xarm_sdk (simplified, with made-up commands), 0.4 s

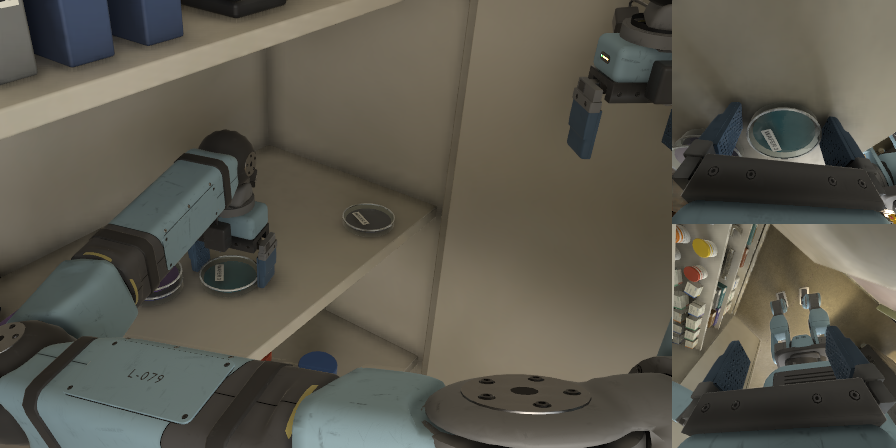R 430 45 304, 0 0 -100, 0 -100 0, 94. L 641 468 14, 1 0 -100, -43 -90 0, 94. Camera -165 418 587, 84 -10 -53, -10 -99 3
right.set_servo_cartesian([430.3, 45.5, 303.8, -180.0, 0.0, 0.0])
right.set_gripper_position(850)
left.set_servo_cartesian([640.7, 468.4, 14.2, -179.7, -0.2, -25.4])
left.set_gripper_position(850)

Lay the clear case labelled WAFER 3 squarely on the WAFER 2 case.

right.set_servo_cartesian([430.2, 45.5, 303.9, -180.0, 0.0, 0.0])
left.set_servo_cartesian([640.6, 468.8, 15.2, -179.7, -0.3, -25.3])
left.set_gripper_position(714)
